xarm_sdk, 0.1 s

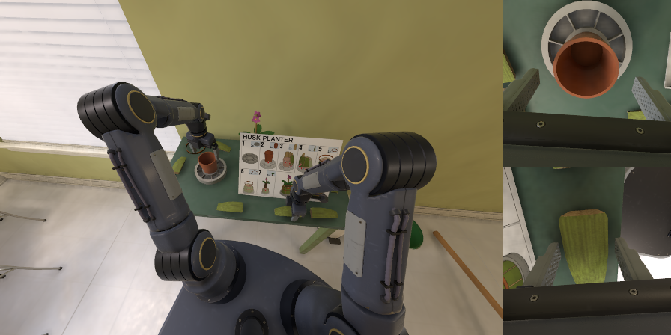R 385 -40 27, 0 0 -100, -95 -30 1, 63. L 462 415 150, 0 0 -100, 0 -100 0, 110. Base. Camera 43 28 736, 57 21 -80, 35 -94 0
right.set_servo_cartesian([384.6, -39.7, 26.7, 179.7, -0.1, -72.7])
right.set_gripper_position(491)
left.set_servo_cartesian([462.0, 415.0, 149.5, -179.8, -0.3, 0.1])
left.set_gripper_position(848)
base.move(0.0, 0.0, 0.0)

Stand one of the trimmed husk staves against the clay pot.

right.set_servo_cartesian([385.1, -39.7, 20.2, 179.7, -0.2, -72.7])
right.set_gripper_position(321)
left.set_servo_cartesian([462.1, 415.6, 150.6, -179.8, -0.2, 0.1])
left.set_gripper_position(850)
